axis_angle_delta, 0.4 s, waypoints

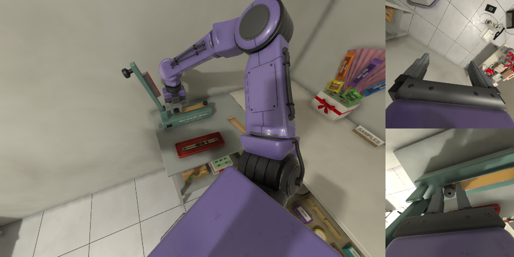R 519 -352 90, 0 0 -100, -49 -87 0, 31. L 460 401 302, 0 0 -100, 0 100 0, 94. Head -45 52. Camera 103 -54 582, 43 -43 -79, -71 -71 0

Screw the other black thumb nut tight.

right position: 0.0 0.1 0.0; rotation: -0.01 0.03 -1.00 1.4; gripper: 1.6
left position: 0.0 0.0 0.0
head: 0.1 0.0
